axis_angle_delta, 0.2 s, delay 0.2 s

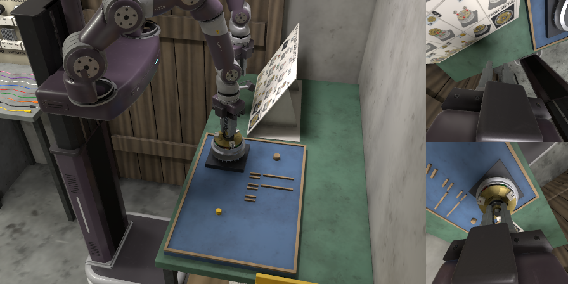R 398 -1 990, 1 0 -100, -86 51 0, 18. L 387 248 1053, -1 0 -100, -57 -82 1, 22. Base. Camera 601 -1057 1849, -18 74 -65, 98 22 -2

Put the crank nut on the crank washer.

right position: 0.0 0.0 -0.1; rotation: -0.15 0.23 -0.96 0.3; gripper: 2.8
left position: 0.0 0.0 0.0
base: 0.0 0.0 0.0
